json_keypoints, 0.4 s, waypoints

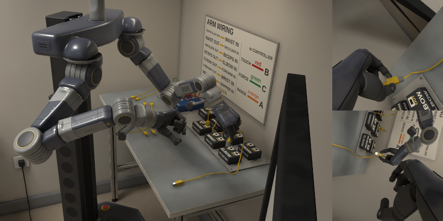R 460 -238 1053, 85 0 -53, 0 100 0, 23, tips 16 20 106, 16 74 107, 7 43 74, -10 40 66, -22 39 60. L 589 2 956, 32 25 -91, -64 77 -2, 3, tips 16 -33 124, 16 -59 126, 6 -45 63, -10 -42 56, -22 -42 51. Base. Camera 689 -1225 1637, -26 86 -43, 95 30 3
{"right": {"points": [358.6, -238.2, 1116.1, 460.4, -259.5, 1052.5, 460.3, -216.2, 1052.7], "thumb": [16.4, 20.3, 106.4], "index": [16.4, 73.8, 107.5], "middle": [6.6, 43.3, 74.3], "ring": [-10.1, 40.0, 65.9], "little": [-21.8, 38.7, 59.9]}, "left": {"points": [550.8, -27.1, 1065.9, 582.0, 11.5, 956.0, 596.9, -6.6, 956.4], "thumb": [15.6, -33.3, 124.1], "index": [15.7, -58.5, 125.5], "middle": [6.4, -44.9, 63.1], "ring": [-10.4, -42.4, 56.0], "little": [-21.9, -41.9, 50.6]}, "base": [0.0, 0.0, 0.000]}

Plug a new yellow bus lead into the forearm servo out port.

{"right": {"points": [358.6, -238.1, 1116.1, 460.4, -259.5, 1052.5, 460.4, -215.9, 1052.7], "thumb": [16.4, 20.3, 106.3], "index": [16.2, 73.8, 107.5], "middle": [6.6, 43.4, 73.7], "ring": [-10.2, 40.0, 65.8], "little": [-21.5, 38.8, 60.0]}, "left": {"points": [580.9, 29.6, 1018.6, 640.3, 90.0, 932.9, 653.0, 74.6, 933.2], "thumb": [17.2, -51.6, 117.6], "index": [19.3, -40.5, 118.6], "middle": [6.3, -44.9, 62.9], "ring": [-10.6, -42.6, 55.8], "little": [-21.5, -41.9, 50.5]}}
